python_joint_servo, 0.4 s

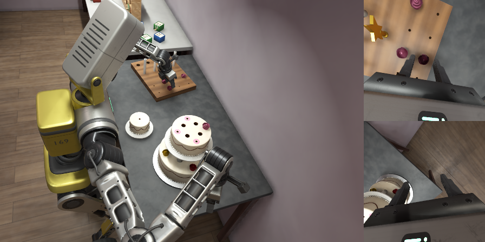R joints 132 84 -111 115 -84 104 -115, 358 -403 269, 12 -8 -99, -58 -82 -1, 80. L joints 92 66 -107 102 -110 64 -120, 493 358 82, 33 10 -94, 30 -96 1, 47. Torso joints 341. Base. Camera 24 -689 1062, 33 58 -74, 93 -35 14
right.servo_j([2.311, 1.464, -1.929, 2.003, -1.470, 1.819, -2.000])
right.gripper.move(0.080)
left.servo_j([1.604, 1.150, -1.868, 1.779, -1.921, 1.108, -2.096])
left.gripper.move(0.047)
torso.move(0.341)
base.move(0.000, 0.000, 0.000)

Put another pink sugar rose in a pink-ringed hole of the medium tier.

left.servo_j([1.544, 1.126, -1.884, 1.753, -1.966, 1.049, -2.066])
